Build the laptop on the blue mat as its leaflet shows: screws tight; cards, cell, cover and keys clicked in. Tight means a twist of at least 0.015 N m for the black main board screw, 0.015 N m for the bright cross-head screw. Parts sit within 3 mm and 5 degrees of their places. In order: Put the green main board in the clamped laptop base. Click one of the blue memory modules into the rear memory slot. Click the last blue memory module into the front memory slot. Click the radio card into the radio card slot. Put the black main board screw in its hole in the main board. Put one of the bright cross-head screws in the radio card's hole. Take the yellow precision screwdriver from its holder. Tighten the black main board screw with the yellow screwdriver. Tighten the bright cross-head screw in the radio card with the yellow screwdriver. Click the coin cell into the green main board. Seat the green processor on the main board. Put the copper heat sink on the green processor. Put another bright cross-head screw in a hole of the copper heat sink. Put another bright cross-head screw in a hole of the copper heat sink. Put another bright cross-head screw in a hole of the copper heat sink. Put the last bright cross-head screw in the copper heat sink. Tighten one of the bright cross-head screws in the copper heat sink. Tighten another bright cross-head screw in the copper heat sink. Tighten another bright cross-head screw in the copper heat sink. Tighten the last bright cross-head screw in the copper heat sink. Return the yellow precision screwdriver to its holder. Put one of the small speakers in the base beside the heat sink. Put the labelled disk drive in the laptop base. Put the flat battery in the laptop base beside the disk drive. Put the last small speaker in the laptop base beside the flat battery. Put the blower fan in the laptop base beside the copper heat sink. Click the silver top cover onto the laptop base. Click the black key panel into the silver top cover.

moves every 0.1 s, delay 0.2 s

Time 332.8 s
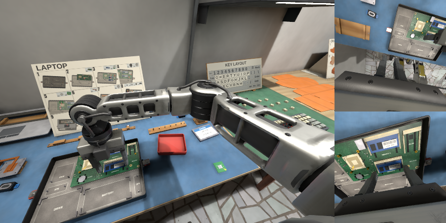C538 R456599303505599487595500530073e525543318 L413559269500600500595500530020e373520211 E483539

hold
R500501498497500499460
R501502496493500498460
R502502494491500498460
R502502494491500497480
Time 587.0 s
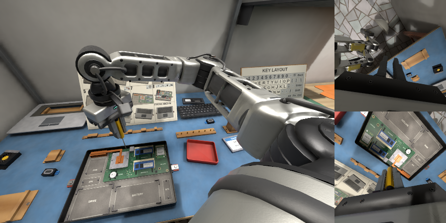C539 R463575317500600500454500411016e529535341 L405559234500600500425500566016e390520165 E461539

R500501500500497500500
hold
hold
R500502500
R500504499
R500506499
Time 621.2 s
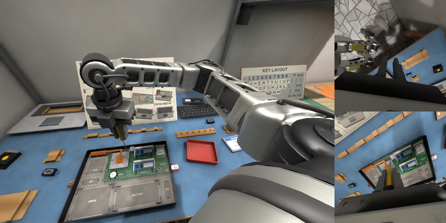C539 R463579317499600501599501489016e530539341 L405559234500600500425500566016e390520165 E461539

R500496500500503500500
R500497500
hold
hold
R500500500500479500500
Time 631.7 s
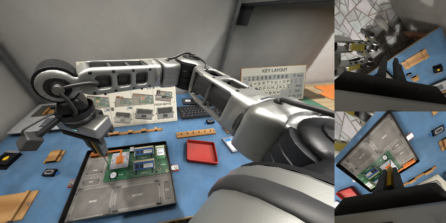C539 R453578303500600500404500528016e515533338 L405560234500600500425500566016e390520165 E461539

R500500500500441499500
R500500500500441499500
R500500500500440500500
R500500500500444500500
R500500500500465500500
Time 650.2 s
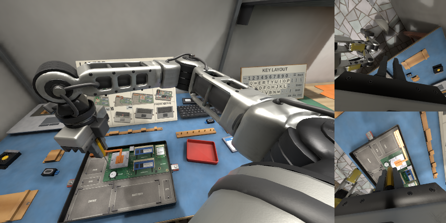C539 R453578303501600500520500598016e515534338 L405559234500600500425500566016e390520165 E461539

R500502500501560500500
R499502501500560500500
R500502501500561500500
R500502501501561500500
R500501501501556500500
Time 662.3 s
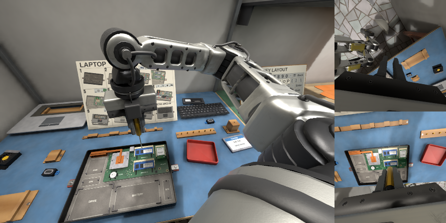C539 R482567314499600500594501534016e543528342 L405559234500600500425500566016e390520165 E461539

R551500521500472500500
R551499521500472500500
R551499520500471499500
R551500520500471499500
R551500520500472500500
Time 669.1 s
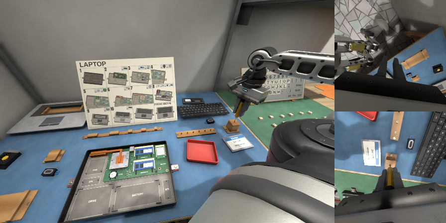C539 R574582350501600498449503586016e612523291 L405559234500600500425500566016e390520165 E461539

R497464499500499500500e499504504
R492461498500495500500
R475471493499486501500
R459486488499477501500
R450497485500472500500
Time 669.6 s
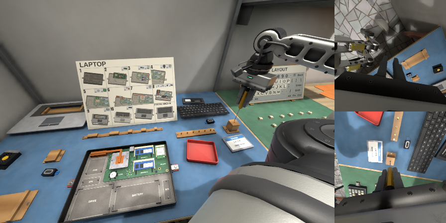C539 R573570350501600498447502585016e612524292 L405559234500600500425500566016e390520165 E461539

R448502484500470501500
R448504484500470501500
R448504485499470501500
R448503485499470501500
R448504484500470501500
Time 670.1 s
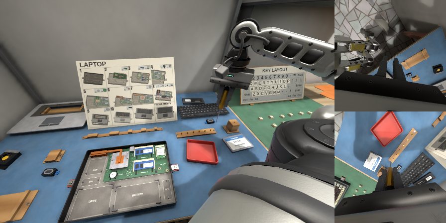C539 R550565343501600498415502552016e606527306 L405559234500600500425500566016e390520165 E461539

R447504484500470501500
R447503484500470501500e457512539
R448503485500470501500e452509535
R448503484500470501500e448508531
R448504484500470501500e448503526
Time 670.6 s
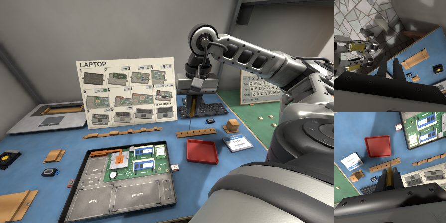C539 R519567334501600499400501492016e586534328 L405559234500600500425500566016e390520165 E461539

R448503485500470501500e448491520
R448503485500470501500e449487516
R448503484500470501500e448488510
R448504484500470501500e445494506
R449504485500471501500e448494502
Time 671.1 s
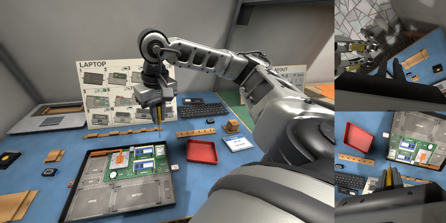C539 R490569325501600499421501439016e558533341 L405559234500600500425500566016e390520165 E461539

R455507487500474501500e457494499
R465510490500478501500e467496497
R480514494500486501500
R492514498
R499509500500499501500
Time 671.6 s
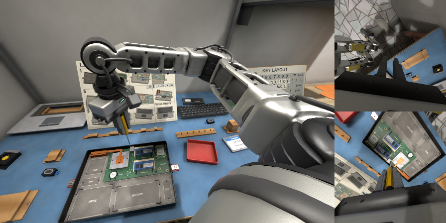C539 R467571318501600500457501410016e532529342 L405559234500600500425500566016e390520165 E461539

hold
hold
hold
R499504500
R499508500
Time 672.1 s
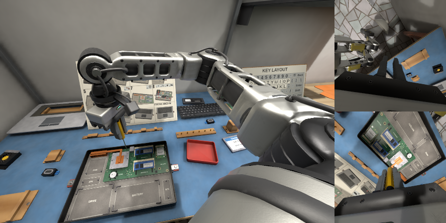C539 R464576317500600500466500406016e531531342 L405559234500600500425500566016e390520165 E461539

R500509500
R500507500500504500500
R500504500500525500500
R500504500500547500500
R500504500500558500500
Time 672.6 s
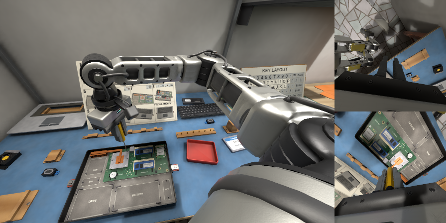C539 R463579317500600500463500407016e530532342 L405559234500600500425500566016e390520165 E461539

R500504500500560500500
R500504500500560500500
R500504500500560500500
R500504500499561500500e502499501
R500504501499561501500e502498500
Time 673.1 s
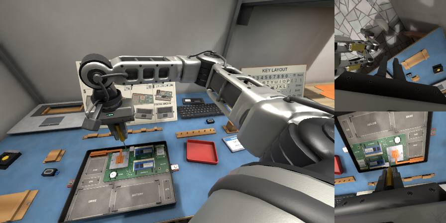C539 R463579317500600500400500491016e530533342 L405559234500600500425500566016e390520165 E461539

R501504500500561501500
R500503500500557500500
R500500500500536500500
R500496500500513500500
hold
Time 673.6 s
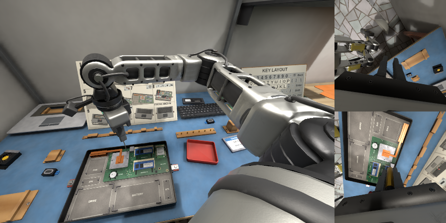C539 R463579317500600500443500582016e531532342 L405559234500600500425500566016e390520165 E461539

hold
hold
R500503500
R500506500500504500500
R500505500500525500500
R500502500500547500500
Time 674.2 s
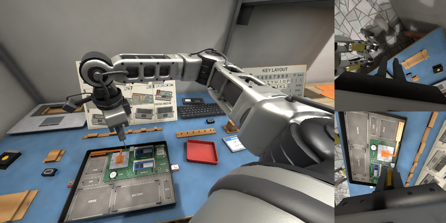C539 R463578317500600500447500585016e531531342 L405559234500600500425500566016e390520165 E461539

R500502500500558500500
R500502500500560500500
R500502500500560500500e501496500
R500502500500556500500
R500502500500535500500
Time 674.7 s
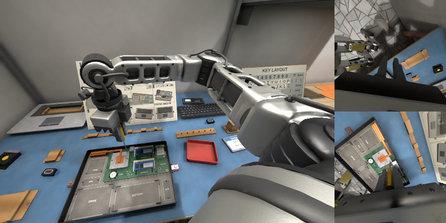C539 R463579317500600500525500597016e531532342 L405559234500600500425500566016e390520165 E461539

hold
R500502500500502500500
hold
hold
R500489500
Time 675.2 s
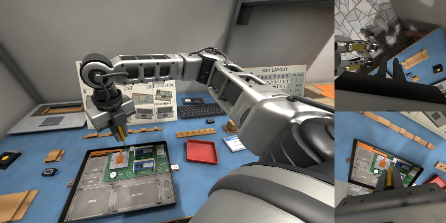C539 R463579317500600500571500571016e531530342 L405559234500600500425500566016e390520165 E461539

R503477501500498500500
R516471505500493500500
R533475510500487500500
R545485514500483500500
R551495515500482500500
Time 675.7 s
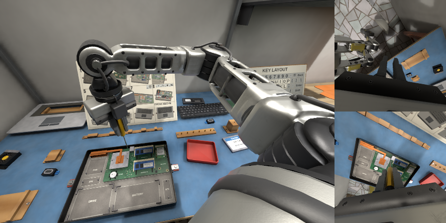C539 R465572317500600500570500572016e534527342 L405559234500600500425500566016e390520165 E461539

R553499516499482499500
R553500516500482499500
R553500516500482499500
R554499516500482499500
R553499516500482500500
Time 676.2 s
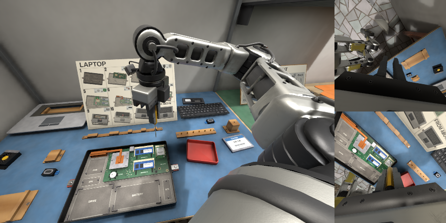C539 R493567326499600500541500591016e562528340 L405559234500600500425500566016e390520165 E461539

R553499515500482500500
R553500515500482499500
R553500516500482499500
R553499517500482499500
R553499516500481500500
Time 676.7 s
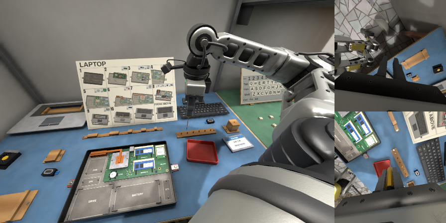C539 R522567334499600500508500600016e591531324 L405559234500600500425500566016e390520165 E461539

R553499516500481500500e527503463
R553499516501482499500e522505467
R552500516501482499500
R551500515500482500500e513496471
R547500514500484500500e509489475
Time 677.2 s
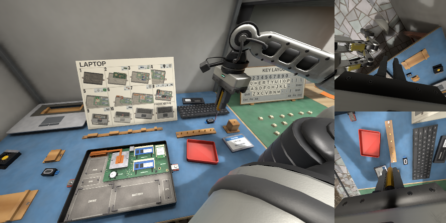C539 R548566342499600500478500597016e608532303 L405559234500600500425500566016e390520165 E461539

R539500512500486499500e507484480
R525505508500491499500e504488487
R512509504501495500500e502494492
R504508502e501497496
hold
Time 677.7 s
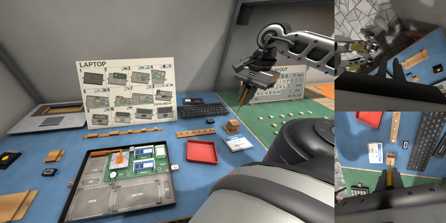C539 R574567350500600499450500587016e613527291 L405559234500600500425500566016e390520165 E461539

hold
hold
hold
R500505499
R500512499
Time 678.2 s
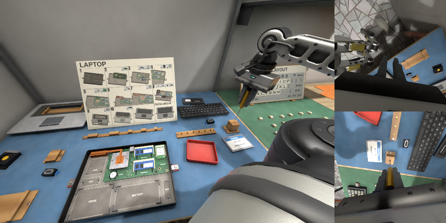C539 R575569350499600500449500586016e613526290 L405559234500600500425500566016e390520165 E461539

R500520500
R500524500
R500523500
R500518500
R499509500
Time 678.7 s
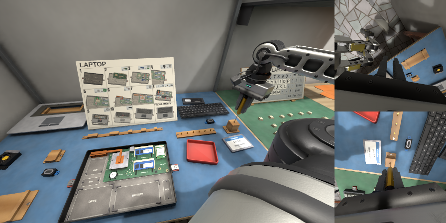C539 R575579350500600500449500586016e613526289 L405559234500600500425500566016e390520165 E461539

R499502500
hold
hold
R500500500500500500520
hold
hold
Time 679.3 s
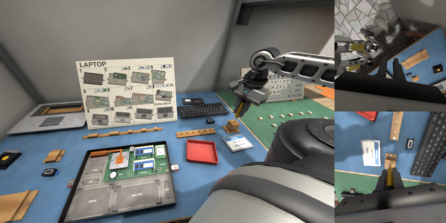C539 R574582350500600500449500586016e613526289 L405559234500600500425500566016e390520165 E461539

hold
R500495500
R500486500
R500476500
R500468500e499504504
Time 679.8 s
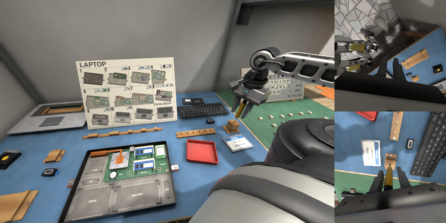C539 R574581350500600500449500586036e613525289 L405559234500600500425500566016e390520165 E461539

R500466500
R500470500
R500477500e498494504
R500484500e498492503
R500490500e499494501
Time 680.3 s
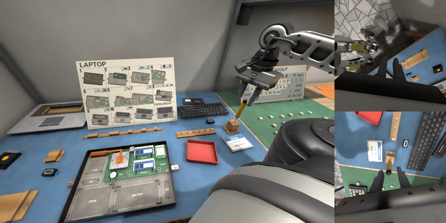C539 R574567350500600500449499586036e613526290 L405559234500600500425500566016e390520165 E461539

hold
hold
hold
R491492499500502500503e497495506
R479484499500504500500e493487513
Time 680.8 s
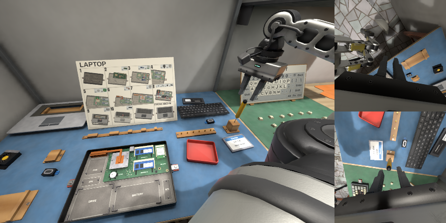C539 R574561350500600500449500586036e612524291 L405559234500600500425500566016e390520165 E461539

R465486503500506499500e489485522
R457495509500508500500e485489530
R464510520499508501500e483500534
R477523529500508501500e485509530
R489538523500508500500e491510518
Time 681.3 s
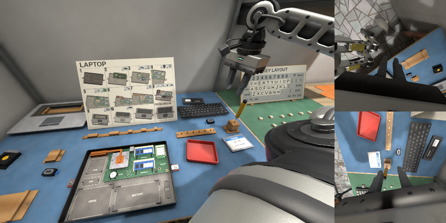C539 R559556352500600500458500591039e608519300 L405559234500600500425500566016e390520165 E461539

R495549512500508500500
R498554506501508500500
R499554504501507500500
R499548504501506500500
R499541504501505500500
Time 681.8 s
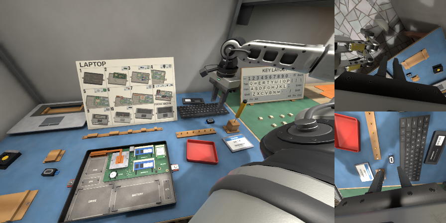C539 R554580361500600499472501596039e603522309 L405559234500600500425500566016e390520165 E461539

R500530502500503500500
R500519501500502500500
R500509500
hold
R500500500
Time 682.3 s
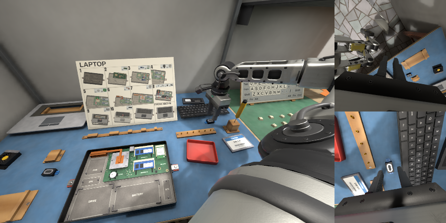C539 R553596362500600499478501598039e602525312 L405559234500600500425500566016e390520165 E461539

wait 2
R500507500
R500514499
R500516499
R500512499
hold
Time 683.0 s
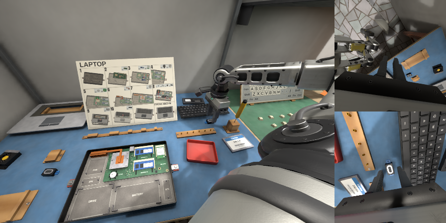C539 R553600362500600500479501598039e601525312 L405559234500600500425500566016e390520165 E461539

R500502500
hold
hold
hold
R500499500500500500461
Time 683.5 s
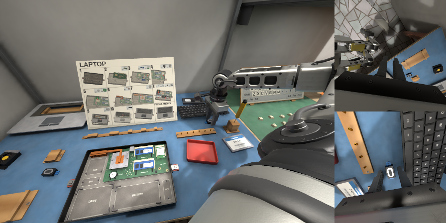C539 R553604362500600500479500598039e601526313 L405559234500600500425500566016e390520165 E461539

hold
hold
hold
R500493500
R500481500
R500467499
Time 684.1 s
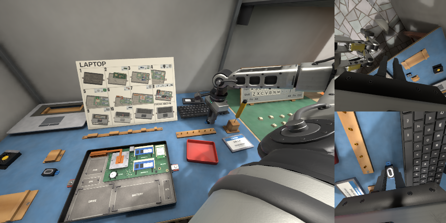C539 R553603362500600500479500598021e601526313 L405559234500600500425500566016e390520165 E461539

R501456496
R502451492
R502451486
R496460478500501500500
R486475470e506495489
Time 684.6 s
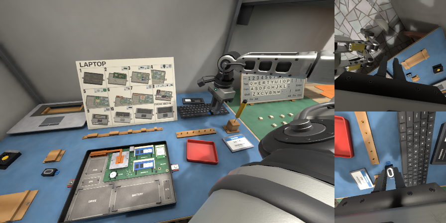C539 R554585360500600500479500598021e603521309 L405559234500600500425500566016e390520165 E461539

R472488472499501500500
R458496482
R449500488
R448501488
R449501484500501501500
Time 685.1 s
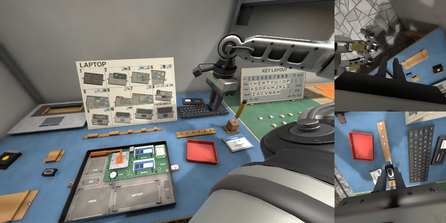C538 R543572348500600500480500598021e603522309 L405559234500600500425500566016e390520165 E461539

R450502479
R451503476e455529531
R453502474500501500500e455515527
R454502473e454503524
R453502473e454496521
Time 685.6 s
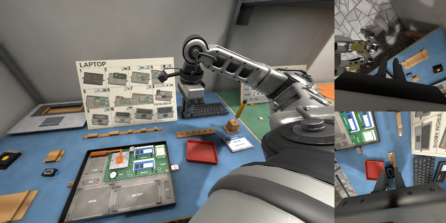C539 R518573339500600500481500598021e582543330 L405559234500600500425500566016e390520165 E461539

R453502473e452490518
R454502473e453485515
R454502473500501501500e452482511
R454502473e451483507
R454502472e449481503
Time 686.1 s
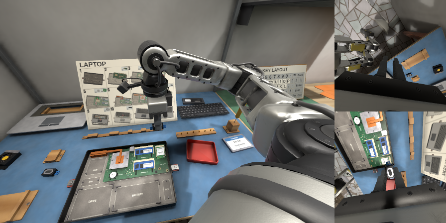C539 R492574325500600500482500598021e556540341 L405559234500600500425500566016e390520165 E461539

R453502473499501500500e447486498
R453501473
R454502473
R454503473
R453503473500501501500
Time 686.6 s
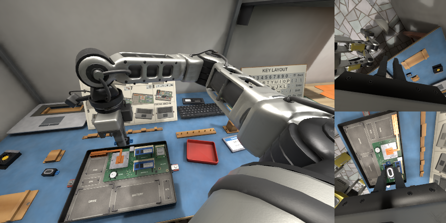C539 R465575308501600500483500599021e527532341 L405559234500600500425500566016e390520165 E461539

R458512476
R467527481
R478537488
R489540494
R496534498
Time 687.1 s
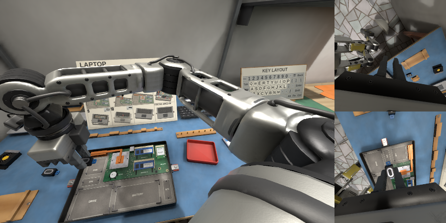C539 R443579296501600500484500599021e503534332 L405559234500600500425500566016e390520165 E461539

R499524500500501501500
R500514500
hold
R500501500
hold
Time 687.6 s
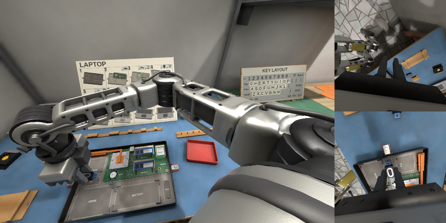C539 R439596293500600500485500599021e501542330 L405559234500600500425500566016e390520165 E461539

hold
R500508500
R501515499
R501515499
R500510500
R500505500
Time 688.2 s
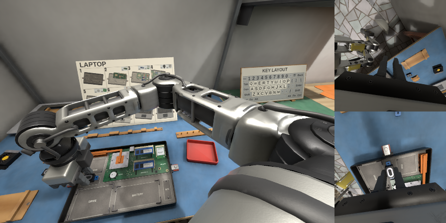C539 R439599293500600500485500599021e501544329 L405559234500600500425500566016e390520165 E461539

hold
R500500500
hold
R500500500500500500510
R500500500500500500508
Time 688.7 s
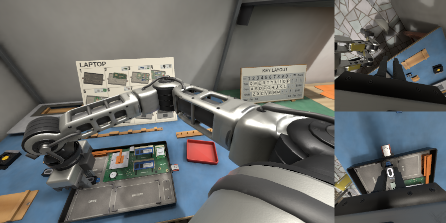C539 R439603293500600500485500599021e501545329 L405559234500600500425500566016e390520165 E461539

hold
hold
R500498500
R500489500
R500480500
R500479500
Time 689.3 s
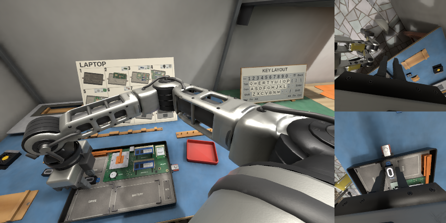C539 R439603293500600500485500599029e501545329 L405559234500600500425500566016e390520165 E461539

R500484500
R500491500
R500497500
hold
hold
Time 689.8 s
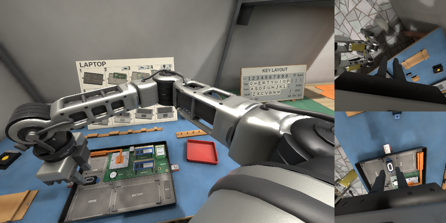C539 R439594293500600500485500599029e501541330 L405559234500600500425500566016e390520165 E461539

R512501505500495500540
R527501511500490500540
R540501517500486500540
R547501520500482500540
R551501521500481499533
